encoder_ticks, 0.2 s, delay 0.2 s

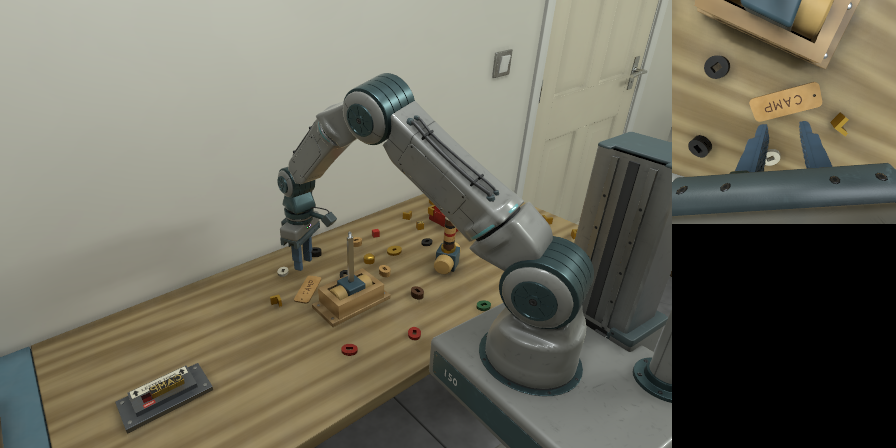R joints 68 49 -11 87 12 45 -26, 207 -563 85, 0 0 -100, 85 53 0, 34. Torso joints 559. Base. Camera 632 358 769, -43 -75 -50, -86 51 -4
2823,2607,1921,3041,2188,2556,1752,34,559,0,0,2048

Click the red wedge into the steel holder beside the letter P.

2920,2639,1888,2982,2225,2590,1778,34,559,0,0,2048
